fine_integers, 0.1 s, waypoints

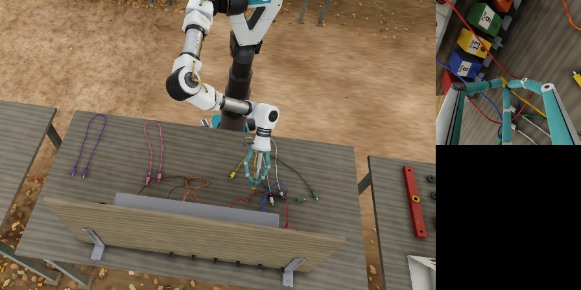R 624 -114 126, 64 -26 -72, -67 26 -70, 10, tips 0 -20 199, 7 0 197, -7 0 197. Base. Camera 1186 -474 1426, -50 16 -85, 23 97 5
62419,-11399,12598,-14494,21340,-8688,1049,0,-2002,19947,746,6,19715,-745,14,19700,0,0,0

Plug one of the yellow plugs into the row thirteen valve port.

70504,-16363,10598,-14315,21538,-8599,1531,0,-1994,19950,-1049,-179,19008,1046,-171,18992,-6,63,1
